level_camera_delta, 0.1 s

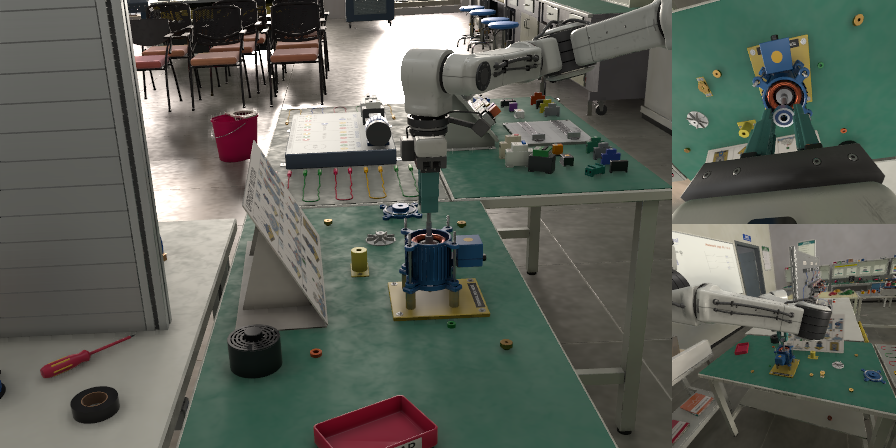R 137 442 1244, -1 100 0, 1 0 -100, 28. Base. Camera 1369, -2 36 93, 100 5 0

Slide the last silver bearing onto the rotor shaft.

R501503500500500500472 B500500500
